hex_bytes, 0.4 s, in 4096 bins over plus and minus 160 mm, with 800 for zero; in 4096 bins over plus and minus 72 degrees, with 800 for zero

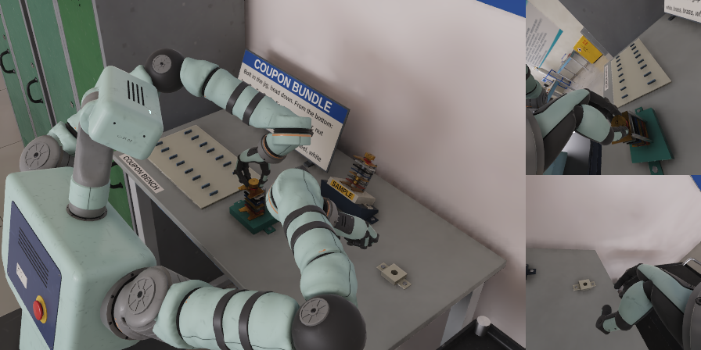R 160 780 806, 8 93 37, 98 0 -21, 21, tips 14 16 91, 14 63 92, 5 37 62. L -22 837 1059, 0 100 0, 87 0 -49, 16, tips 16 -24 104, 20 -54 106, 5 -53 105. Base. Camera 937, 0 61 79, 100 0 0

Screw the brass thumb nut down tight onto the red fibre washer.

800800800800800800BBD8008008008008008008008008008038058017FC8039B1FCD7EA82080F8097F08107FC7EF801800800800
